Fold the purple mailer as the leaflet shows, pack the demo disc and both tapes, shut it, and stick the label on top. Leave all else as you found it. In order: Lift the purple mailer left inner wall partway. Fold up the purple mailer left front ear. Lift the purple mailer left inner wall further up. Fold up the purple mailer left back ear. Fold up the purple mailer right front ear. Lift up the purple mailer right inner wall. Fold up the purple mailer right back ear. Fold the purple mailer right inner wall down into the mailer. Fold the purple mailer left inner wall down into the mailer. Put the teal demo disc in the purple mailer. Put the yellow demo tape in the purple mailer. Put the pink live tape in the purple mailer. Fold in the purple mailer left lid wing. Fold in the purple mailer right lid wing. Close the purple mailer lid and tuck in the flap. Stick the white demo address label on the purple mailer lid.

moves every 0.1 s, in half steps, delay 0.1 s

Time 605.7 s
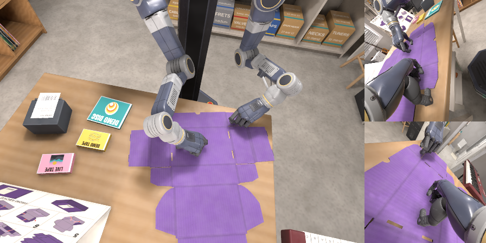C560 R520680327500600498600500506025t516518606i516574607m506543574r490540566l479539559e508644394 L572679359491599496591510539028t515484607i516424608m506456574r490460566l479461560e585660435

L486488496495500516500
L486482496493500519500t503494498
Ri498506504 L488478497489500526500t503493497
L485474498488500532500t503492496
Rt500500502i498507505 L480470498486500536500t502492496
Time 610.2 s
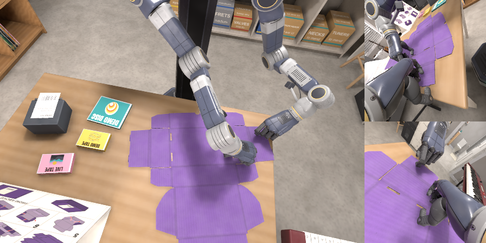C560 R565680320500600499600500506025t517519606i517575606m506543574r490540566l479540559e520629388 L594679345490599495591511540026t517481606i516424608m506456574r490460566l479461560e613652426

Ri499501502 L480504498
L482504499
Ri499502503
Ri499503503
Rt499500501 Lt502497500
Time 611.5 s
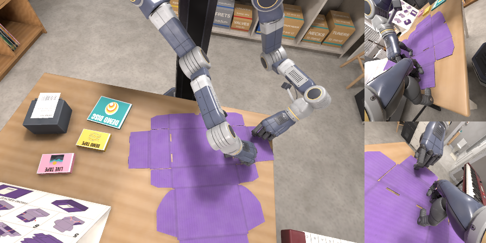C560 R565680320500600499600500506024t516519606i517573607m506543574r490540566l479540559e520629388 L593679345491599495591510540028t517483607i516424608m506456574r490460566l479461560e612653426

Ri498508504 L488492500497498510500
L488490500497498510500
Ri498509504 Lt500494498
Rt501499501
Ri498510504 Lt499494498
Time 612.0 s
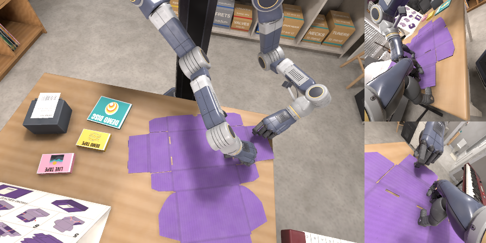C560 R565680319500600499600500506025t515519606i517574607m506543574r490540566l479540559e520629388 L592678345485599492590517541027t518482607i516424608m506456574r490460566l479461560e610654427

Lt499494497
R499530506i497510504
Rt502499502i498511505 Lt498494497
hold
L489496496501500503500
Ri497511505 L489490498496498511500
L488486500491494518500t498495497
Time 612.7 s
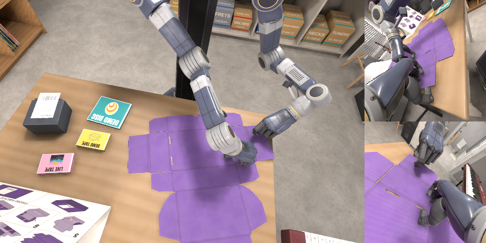C560 R565680319501600499600499506025t515519606i517574607m506543574r490540566l479540559e520629388 L592677345482598491589521541025t518481606i516424608m506456574r490460566l479461560e610654428

Rt502499502i497512505 L488488500491494518500t498495497
Rt503499502 L488492500495498513500
L488496497498500508500t500497498
Lt500498499
Ri497513505
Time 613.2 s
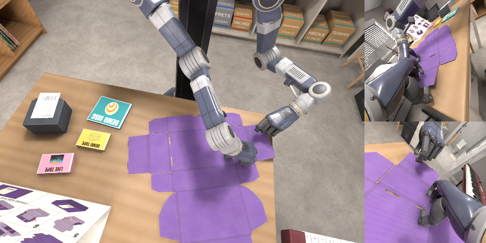C560 R565680319501600499600499506025t515518606i516574607m506543574r490540566l479540559e520629388 L592675346473595486585531543024t516479605i516424608m506456574r490460566l479461560e607655429

L488502497t501499500
Rt504499502
hold
hold
L485488498496500511500e494502506
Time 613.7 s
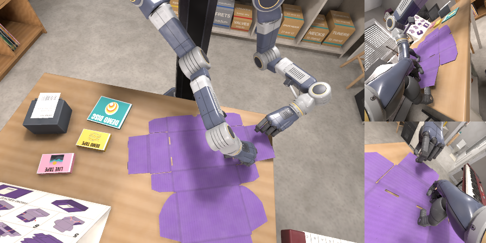C560 R565680319501600499600499506026t515518606i516575607m506543574r490540566l479540559e520629388 L591675346473595486585531543025t517481606i516424608m506456574r490460566l479461560e607655429

Ri497513505 L479476499489500522500t501498500e488504509
L473472498488500523500
Rt504499501i497514504 L470474496491500518500t500498499
L466476494495500513500t499497499
Rt505500501 L462480494
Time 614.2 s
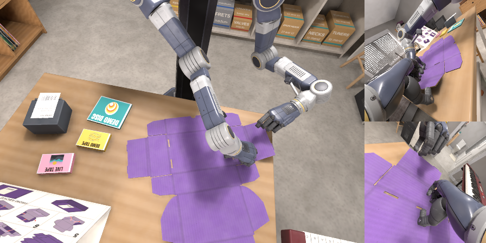C560 R565680319501600498600499506026t516518606i516576607m506543574r490540566l479540559e520629388 L587667346459588478579547540026t518482606i516424608m506456574r490460566l479461560e604656431

L457486490499500506500
L455494489
L463504492501502503500
Rt504499502i497512505 L476510493t499501501
L498518499504500498500t500503502
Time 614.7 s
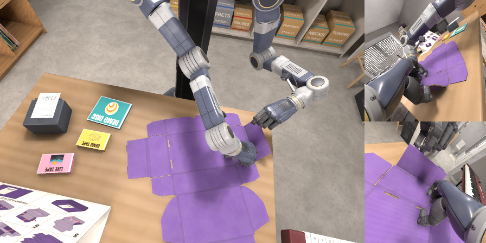C560 R565680319502600498600498506026t516519606i516576607m506543574r490540566l479540559e520629387 L581662345458588478578548540022t517477604i516424608m506456574r490460566l479461560e603656430

L520524505505500491500t499504503
Ri498511505 L536526510507500488500t500505503
L540522515507500488500
L529510510505500491500t500502501
L513502505t500500499
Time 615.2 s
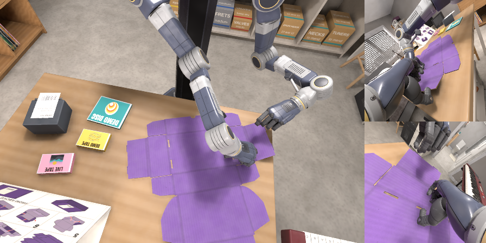C560 R565680319502600499600498506026t517519606i516576608m506543574r490540566l479540559e520629388 L589667348466593483582538542027t517482607i516424608m506456574r490460566l479461560e605656431

Ri497510505 Lt500499499
Rt503499502
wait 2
L499502497
L500502496
hold
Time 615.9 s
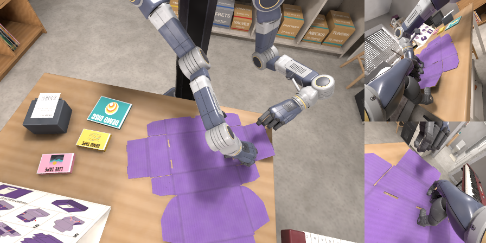C560 R565680319502600499600498506026t517518606i516576608m506543574r490540566l479540559e520629388 L590667348467593483582538542026t516481606i516424608m506456574r490460566l479461560e606655431

Ri498510505
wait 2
R492510514 L492504514502498497500
R480494518 L481506528505498491500e470510519
R454492531501498503500t499500500i498507503 L474506536504498489500e460512520
R423496543501496503500t497501499i499502501 L475504538504496489500
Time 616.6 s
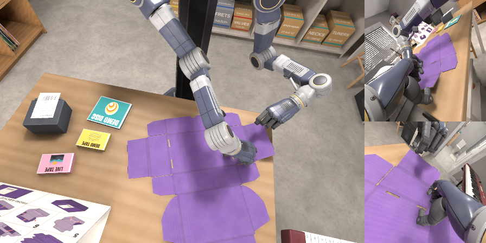C560 R563678321501600500600499506031t519518608i514584612m506543574r490540566l479540559e520632391 L588668351471594485583533544026t516481606i516424608m506456574r490460566l479461560e600657434

R406498549501494503500i500497499 L473504533506496490500
R404498547t499500499i501493497e478538533 L473506526506498490500
R405500546502496501500i502492496e477534531 L474510520505500491500
R407500547502494501500i501494497e472532527 L474510512505500491500
R407500547500494500500i501497498e470532524 L472510509505500491500
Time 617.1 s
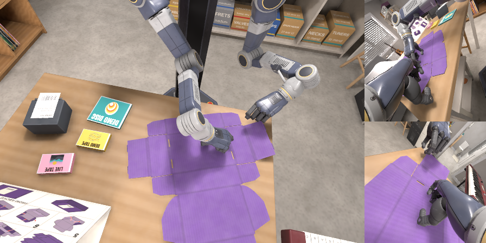C560 R539678333500600499599500510027t517518607i516578609m506543574r490540566l479540559e514643401 L581670358479597489585524548026t516481606i516424608m506456574r490460566l479461560e587660435

R407500547e469530521 L472512504505500491500
R405500546502496501500i500499500e466526517 L472512500505500491500
R407498542502494501500e457526514 L473512498503500490500
R427498533e425538513 L478512498502500492500
R447502526e408540513 L486508501502500497500
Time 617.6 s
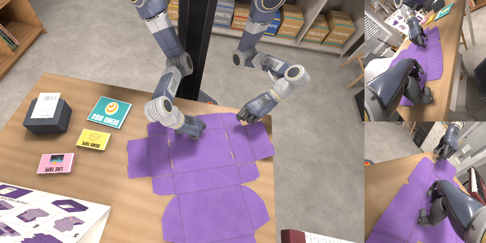C560 R514677344500600499599500514026t517518607i516575608m506543574r490540566l479540559e501652406 L574673359488599493586514548026t516481606i516424608m506456574r490460566l479461560e582660435

R457504525502498501500e415532514 L488506500501500498500
R461502523e427522512 L488508500501500498500
R471508518500498500500e448514513 L490512501502500497500
R484520511501498498500e471508513 L488516500
R491526507e487504511 L488520500
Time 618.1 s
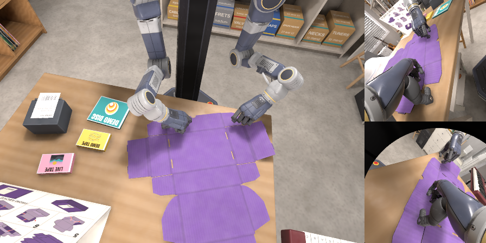C560 R505679349500600499599500516026t517518607i516575608m506543574r490540566l479540559e484658410 L572676358490599495587511549026t516481606i516424608m506456574r490460566l479461560e579660435

R495528504 L491522499
R498532503 L489518498
L485510498
Rt500499501 L480504498501500498500
Ri500499502 L480504495
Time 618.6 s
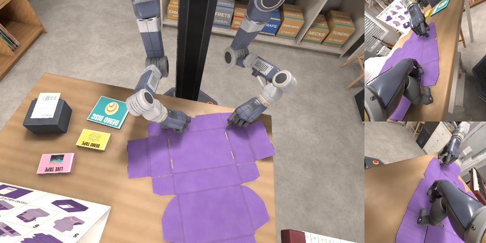C560 R504680349500600498599500516026t516519606i516576606m506543574r490540566l479540559e484658410 L568680358491599494587511549026t516481606i516424608m506456574r490460566l479461560e573660436

L482504494
Ri500499503 Lt501499500
hold
Lt502497500
Lt502497499
Ri500499503
Lt503496499
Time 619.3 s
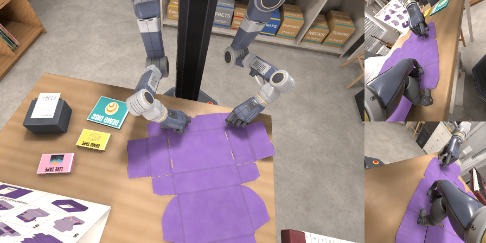C560 R504680349500600498599500516026t516518606i516575607m506543574r490540566l479540559e484658410 L567680358492600495587509549028t515484607i516424608m506456574r490460566l479461560e574660436

hold
Rt499500501i499499503 Lt503495499
Ri499499504 L488502497499500506500
L486498496497500510500t503494499
L486494496497500510500t504494498
Ri499500504 L486490496495500509500
L485486498491500515500t504493497
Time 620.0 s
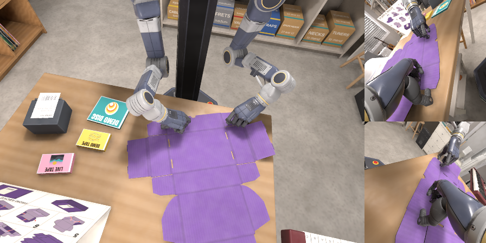C560 R505680349501600498599499516025t516518606i516574607m506543574r490540566l479540559e484658410 L567679358488599493586514549029t516484608i516424608m506456574r490460566l479461560e571660436

Ri499501504 L485480498488500523500t503492497
Ri499502504 L483480497488500523500t503492496
L483484497489502522500t503491496
Rt500499502i499503504 L480490498492502516500t503491496
L480496498497500510500t503492496
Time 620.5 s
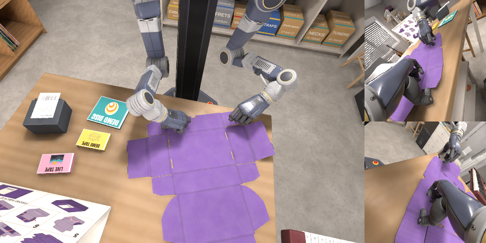C560 R505680349501600498599499516025t516519606i517573607m506543574r490540566l479540559e484658410 L567674358472594483582533546027t517482606i516424608m506456574r490460566l479461560e567659435

Ri499504505
Lt504494497
Ri499505505 Lt504495498
Ri499506505 Lt503496499
Ri499507504 L478502494t503497499
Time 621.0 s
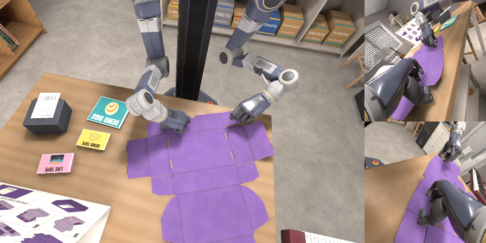C560 R504680349501600498599499516025t516518606i517573607m506543574r490540566l479540559e484658410 L567674358470594482581535546023t517479605i516424608m506456574r490460566l479461560e566659435

L475490495495502513500e490498506
L468476495487502525500t502497500e483496506
Rt500500502i499508505 L462468494485500528500t502498500e474496505
L457470490488500523500t502498500e470496503
Ri498509505 L449476488491500518500
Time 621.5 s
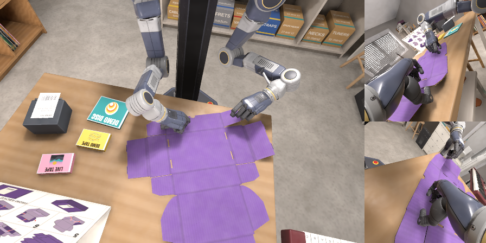C560 R504680349501600498599499516025t516518606i517573607m506543574r490540566l479540559e484658410 L564667357457587475575550543024t517479605i516424608m506456574r490460566l479461560e565659435

R498532503503498502500 L444484485495500513500t502500501
Ri498509505 L439494485498500503500
Ri498509505 L439504485502500497500t500506504
Rt500499502i498509505 L439508485507500488500t499507503
Ri498509505 L443510487513500478500t499504502
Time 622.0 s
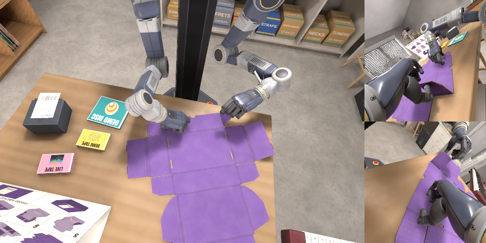C560 R504680349501600499599499516024t516520606i516575607m506543574r490540566l479540559e484658410 L550663355454585475574552542024t518479606i516424608m506456574r490460566l479461560e561658437

L447520487515498472500t499503501e525504505
Rt500498503i498510505 L451528489516498470500t499502500
L455534489515500472500t499501500
L460542490513500475500e633508472
Rt500497503 L470544491510500480500t499499500e620498462
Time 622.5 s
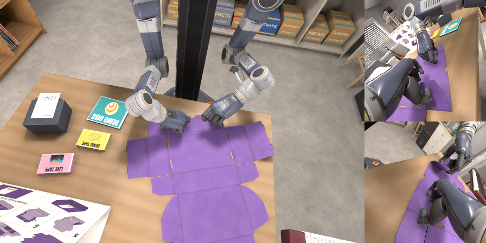C560 R504680349501600498599499516024t516520606i516575607m506543574r490540566l479540559e484658410 L537671353479597488585524547028t516483607i516424608m506456574r490460566l479461560e582660435

Ri498511505 L476538493508500486500t499499499
L484532495505498491500
Rt500497503 L493526496503500495500t500499499
L495522497t502500500
Ri498512506
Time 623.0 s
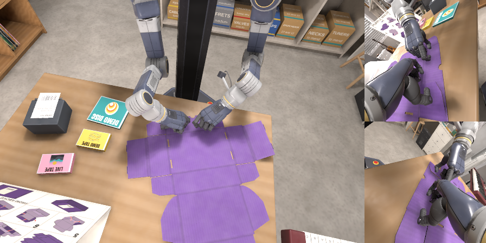C560 R504680349501600498599499516025t516519606i516574607m506543574r490540566l479540559e484658410 L534677352490599494586512549026t515481606i516424608m506456574r490460566l479461560e593659429

L496516495t503501501
Ri498513506 L499510497t504501501
L510490499503502499500
Rt501496503 L524464503504504498500t503502501
L541450501501504498500
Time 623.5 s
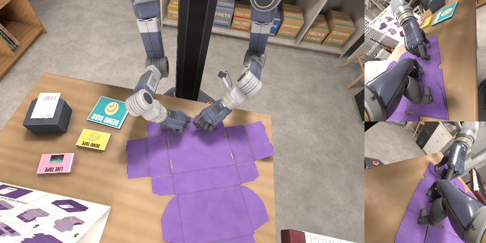C560 R504680349501600499599499516024t516519606i516575607m506543574r490540566l479540559e484658410 L536675352491600495587510548026t518481606i516424608m506456574r490460566l479461560e597658426

L552458499501504498500
R499518502 L555476475503506495500t498500500
R499498497503502502500i498513505 L554488444506508490500
R506492466502510501500i498513505 L563490442504506493500
R514494427499518502500t500500499 L577486465499502502500
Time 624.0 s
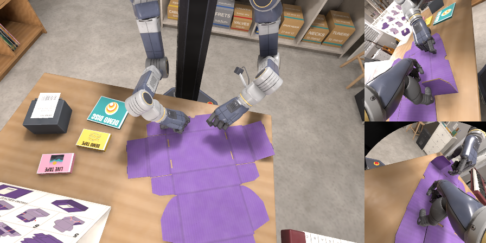C560 R504678348501600500599499515032t517516609i515582611m506543574r490540566l479540559e485657407 L550667345497600498590504543027t517482607i516424608m506456574r490460566l479461560e611651413

R517496405499524502500t499502498i499502500 L593486493494496510500e516500540
R517498398499528502500t499503498i500496499 L602488512490492517500e499512564
R516498395499528502500i501493498 L604492520489490522500
R516498395497528501500i502491496 L602496521489492522500
R516498395497528501500i501493497 L591512519489494522500
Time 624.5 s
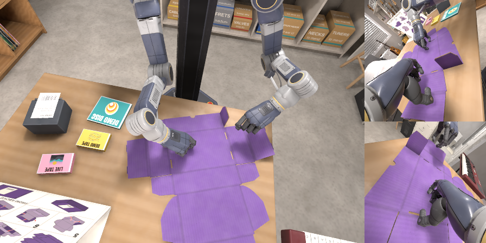C560 R509678321500600501600500492029t516518607i515582611m506543574r490540566l479540559e489648389 L576664345483598490586520547027t517482607i516424608m506456574r490460566l479461560e610654428

R516498395498528499500i501495498 L574530516489498522500
R512504421498520499500 L545546511491500515500
R507516457497512501500 L514556504
R502524485 L499542502500500500500
R499528497 L496516502
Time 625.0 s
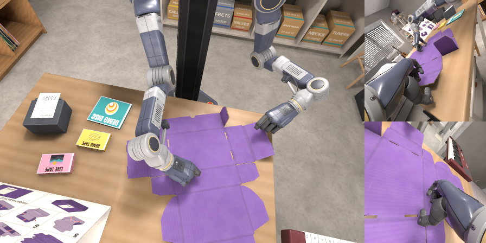C560 R512680301500600501597500474025t516519607i517574607m506543574r490540566l479540559e490640379 L589674347470594483581535547027t517482607i516424608m506456574r490460566l479461560e602657433

R499532502i499501501
R499532502i499502501
hold
L499502497
Ri499502502
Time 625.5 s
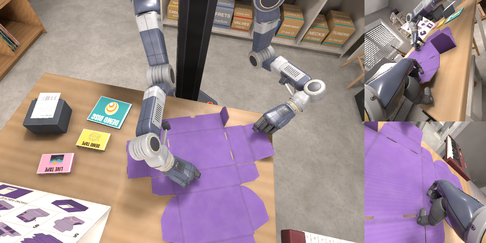C560 R512680301499600499596500473025t518519606i517575606m506543574r490540566l479540559e490640379 L589675347470594483581534547027t517482607i516424608m506456574r490460566l479461560e602657433

Rt498499501
Ri499502503
Rt497499501
hold
Ri499503503 L499502495
hold
Rt496499501i498504504
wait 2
L477508491502500497500
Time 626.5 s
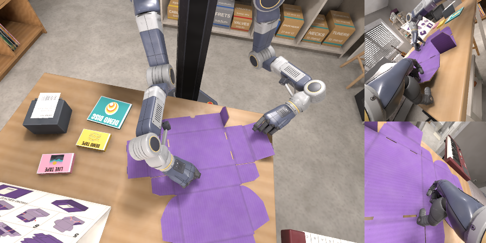C560 R512680301500600499596500473025t517518606i517574607m506543574r490540566l479540559e490641379 L589675347470594483581534547027t517482607i516424608m506456574r490460566l479461560e602657433

Rt495499501i498505504 L458512484504500493500e497500498
Ri498506504 L456494483504500493500
L467472485
Ri498507504 L475454483497500505500
Rt495500501 L479444480491500515500
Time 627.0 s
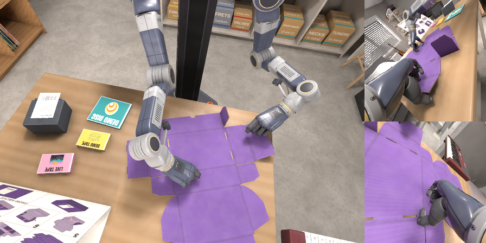C560 R512680301500600499596500473025t517518606i517574607m506543574r490540566l479540559e490640379 L580672344474595485583531547027t517482607i516424608m506456574r490460566l479461560e604656430

L479442473488500521500t499499500
Ri498508504 L475446468488500523500
Rt495499501 L469454463489500522500
Ri498509504 L464460455491500515500
L458468449497500505500
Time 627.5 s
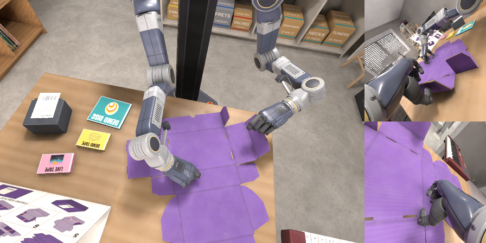C560 R512680301500600499596499473025t516519606i517574607m506543574r490540566l479540559e490641379 L573657336457587475575550543027t516482607i516424608m506456574r490460566l479461560e608654425

L456476446502500497500
Ri498510505 L453486442505500491500t500498499
Rt497499502 L452492441507500488500e535466434
Ri498511505 L449498444506500485500e529462429
L448502450509502482500
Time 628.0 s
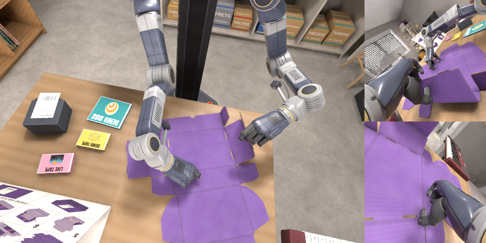C560 R512680301500600499596499473025t515519606i517574607m506543574r490540566l479540559e490641379 L561651322462590479579543544025t516481606i516424608m506456574r490460566l479461560e617646407

L448504466510510480500
Rt498499502i498512505 L450506482511518478500
L446514489510516476500t500501500
Rt498498502i497512505 L443520489510512476500
Ri497513505 L456518492509506482500t500501501
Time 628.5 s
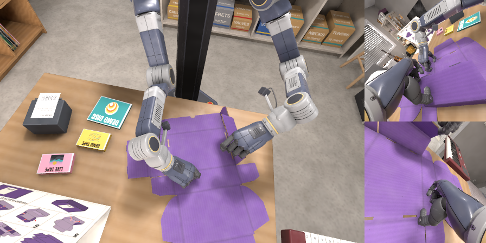C560 R512680301501600499596499473024t515519606i517574607m506543574r490540566l479540559e490641379 L548653316480598491590522537025t516481606i516424608m506456574r490460566l479461560e616634388

L479508492503502490500t501501501
L519492488500502496500
Ri497514505 L553478481501504498500t500501501
L575472468500504500500e525470494
Rt499497502 L583474459499504502500t499500500e525464489
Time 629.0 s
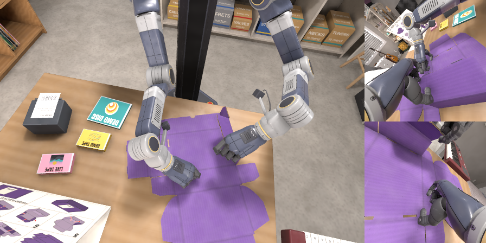C560 R512680301501600499596499473024t515519606i516574607m506543574r490540566l479540559e490640379 L551652313487599495593514535027t517482607i516424608m506456574r490460566l479461560e618629384

L584482450
Ri497514505 L580492448
Ri497514505 L577516460
Rt499497502i497514505 L573538479501500498500
Ri497514505 L570558493
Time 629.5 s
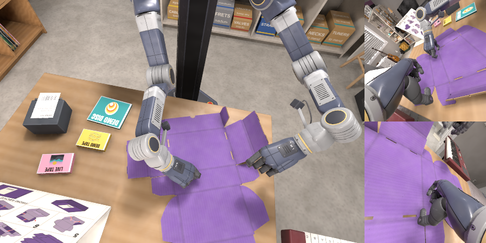C560 R512680301501600499596499473025t516519606i516575607m506543574r490540566l479540559e490640379 L574651301486599495593515533026t516482607i516424608m506456574r490460566l479461560e621623381

L563566503
L539546505
hold
Rt499497502
hold
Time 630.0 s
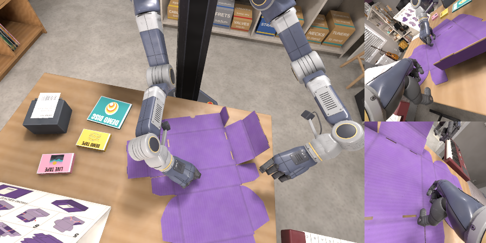C560 R512680301501600499596499473025t516519606i516575607m506543574r490540566l479540559e490640379 L585661302487599495593514533026t516482607i516424608m506456574r490460566l479461560e622626384

Rt499496502 L496508500
R500534504 L486538508501500498500e498514511
R500536504 L475570515503500495500e491528518
L473574514e488530516
L476562509502500497500
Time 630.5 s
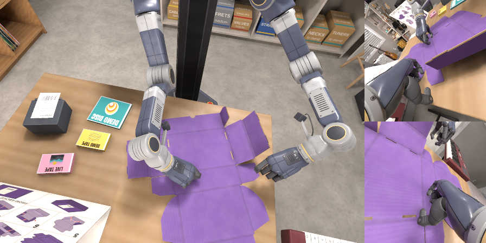C560 R512680301501600498596499473026t516518607i516575607m506543574r490540566l479540559e490641379 L581671305489599496594512533026t516482607i516424608m506456574r490460566l479461560e620630387

L483548501
L485534498
L483518497
L482506494
L481504496
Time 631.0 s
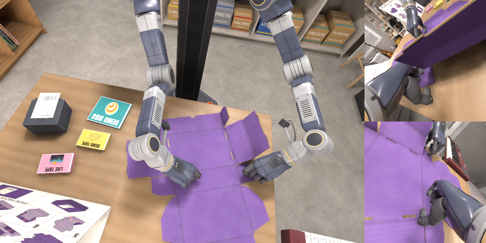C560 R512680301500600498596499473026t516518607i516576607m506543574r490540566l479540559e490641379 L577680305490599497594510534026t516482606i516424608m506456574r490460566l479461560e618633387

L484504495
Lt501499500
Ri497513505
hold
Lt501497499
Rt499497501
hold
L489506498t501496499
hold
L489504498499500502500
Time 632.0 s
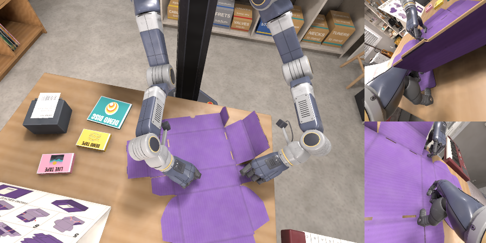C560 R512680300501600498596499473026t516518607i516576607m506543574r490540566l479540559e490641379 L575680305491600497594510534028t516483607i516424608m506456574r490460566l479461560e617633387

Rt500497501 L489502498500500504500
L488498497498500508500t501495499
L488494497497500510500t501495498
L485490498497500510500t501494498
L485486498495500516500
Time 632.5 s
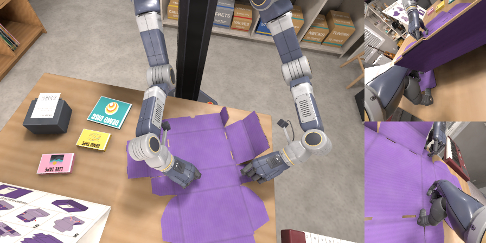C560 R512680300500600498596499473026t516518607i516575607m506543574r490540566l479540559e490641379 L575678305485599494593516533028t516484608i516424608m506456574r490460566l479461560e617634388

Rt500498501 L485484498494500522500t501493497
L484482500492500525500
L484484500492500525500t501492496
L482490499494500518500
Lt502493496
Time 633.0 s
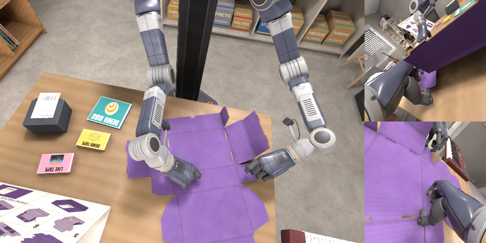C560 R512680300500600498596499473026t516518607i516575607m506543574r490540566l479540559e490640379 L575674304468594487588535532026t516481606i516424608m506456574r490460566l479461560e617637391

Ri497513505
Lt502495498
Rt500499500
Lt502497499
Rt501499500 L478504498501502505500t501497499
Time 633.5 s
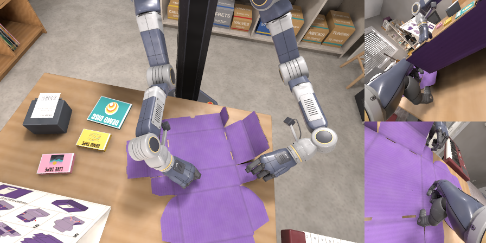C560 R512680300501600498596499473027t516518606i516575607m506543574r490540566l479540559e490640379 L575673304467594487588535532024t517480605i516424608m506456574r490460566l479461560e617637391

Rt502499500 L472492500497502517500
L468476499491500527500t501498499
L462472498491500527500t501498500
Rt502500500 L456474495494500522500
Rt503500500 L449482493497502517500t501500501e488506497
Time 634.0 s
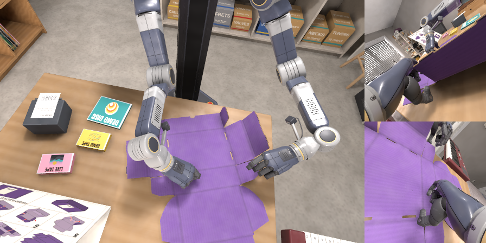C560 R512680300501600498596498473026t516518606i516576607m506543574r490540566l479540559e490640379 L570664304451585481580553529023t516478605i516424608m506456574r490460566l479461560e615639392

L445490490t501501501e487502495
Rt504499501i498511505 L440502487500500500500t501503502e485502491
Rt505499501 L437510488502500492500t500506503
Rt504499501 L437520488509500482500t499508503
L440516487511500474500t499504502
